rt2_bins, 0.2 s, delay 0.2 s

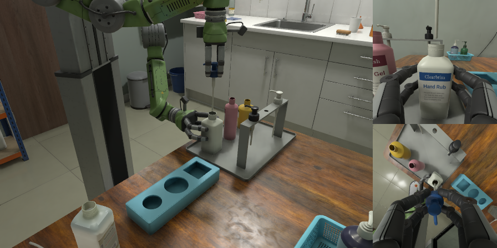R 410 -118 295, 0 1 -100, 22 -98 -1, 13, tips 19 -15 146, 18 14 146, -18 13 146, -18 -13 146. L 407 -116 85, 91 -42 0, -42 -91 0, 55, tips 18 36 146, 18 -35 146, -18 -35 146, -18 36 146. Base. Camera 555 -919 558, -25 84 -48, 96 27 -2

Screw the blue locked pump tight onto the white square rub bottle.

0 128 128 112 128 127 130 255 128 128 128 128 128 128 128 128 128 128 128 128 128 128 128 128 128 128 174 128 128 128 128 128 128 128 128 128 128 128 128 128 128 128
